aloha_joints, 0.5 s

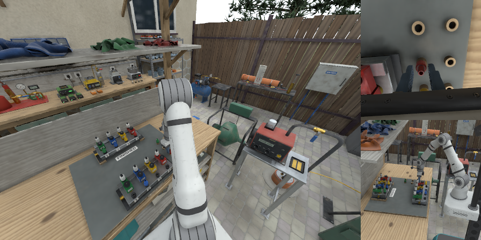R joints 23 31 116 0 32 -33, 494 -185 60, 1 0 -100, 17 -99 0, 28. Torso joints 540. Base. Camera -6 98 728, 65 -49 -58, -60 -80 0
[0.404, 0.538, 2.030, 0.003, 0.565, -0.575, 0.26, 0.540, 0.000, 0.000, 0.000]

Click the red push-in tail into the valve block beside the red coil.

[0.403, 0.539, 2.029, 0.003, 0.565, -0.575, 0.00, 0.540, 0.000, 0.000, 0.000]
